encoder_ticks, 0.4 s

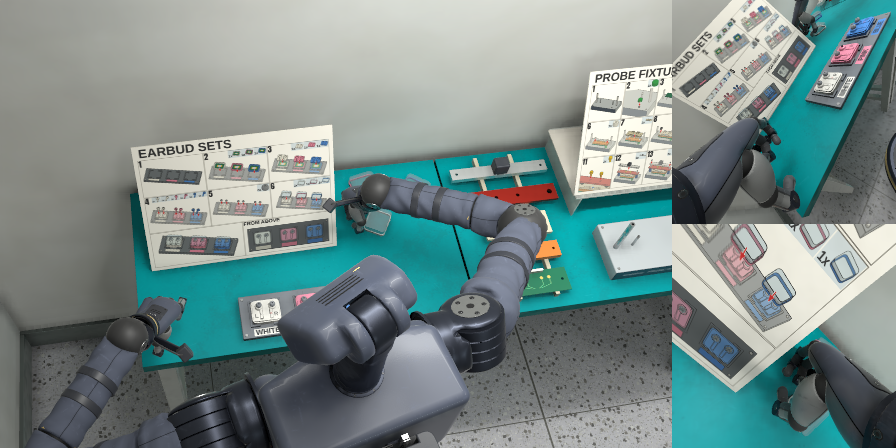R joints 58 50 -82 93 49 -60 56, 540 -259 9, -25 2 -97, 97 -7 -25, 7, tips 17 31 106, 18 63 108, 6 44 74, -10 40 66, -21 39 59. L joints 12 65 -36 128 52 -52 8, 400 215 77, 0 0 -100, -74 67 0, 32, tips 16 -14 108, 16 -79 109, 6 -43 74, -10 -40 66, -21 -39 60. Torso joints 732. Base. Camera -299 273 1659, 44 -26 -86, -39 -92 7
2706,2620,1114,3109,2608,1360,2685,7,17,31,106,18,63,108,6,44,74,-10,40,66,-21,39,59,2184,2791,1641,3507,2645,1459,2143,32,16,-14,108,16,-79,109,6,-43,74,-10,-40,66,-21,-39,60,732,0,0,2048

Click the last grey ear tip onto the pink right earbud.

2712,2630,1119,3133,2606,1341,2691,7,17,31,106,18,62,108,6,44,74,-10,40,66,-22,40,59,2183,2791,1641,3507,2645,1459,2144,32,16,-14,108,16,-79,109,6,-43,74,-10,-40,66,-21,-39,59,732,0,0,2048
